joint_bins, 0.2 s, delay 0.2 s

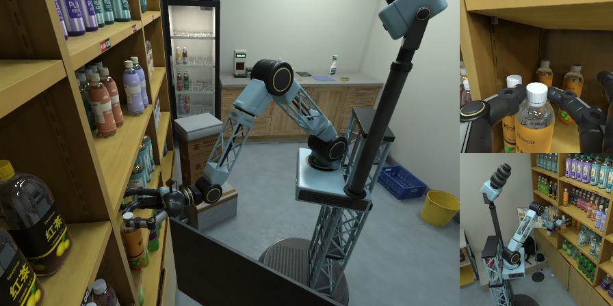R joints -38 41 8 108 -1 -59 85, 701 647 1225, 70 72 0, 72 -70 0, 23, tips 0 -24 175, 30 94 176, 0 22 177, -30 94 176. Torso joints 612. Base. Camera 274 1145 1832, 19 -83 -52, -97 -24 3

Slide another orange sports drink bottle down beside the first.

127 132 126 121 126 131 130 14 128 128 128 128 128 128 128 128 128 128 128 128 127 128 128 128
